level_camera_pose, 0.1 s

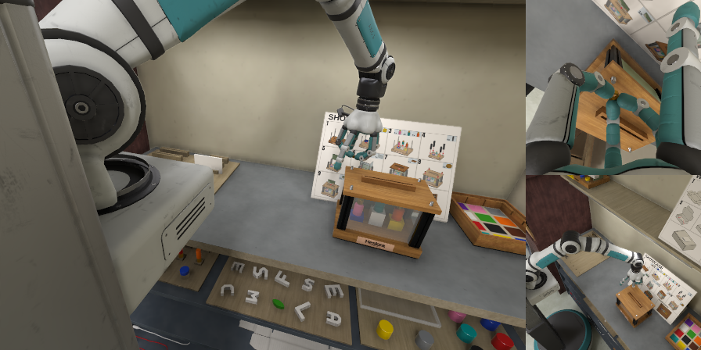R 298 284 691, 0 100 0, 87 0 -49, 8, tips 0 -12 132, 96 -31 143, 8 10 132, -7 9 132, -91 -29 145. Base. Camera 486, 3 46 89, 100 -6 0
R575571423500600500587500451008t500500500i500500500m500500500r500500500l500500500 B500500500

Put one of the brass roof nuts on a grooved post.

R575571423500600500587500451000t500514487i504499497m493487489r509490490
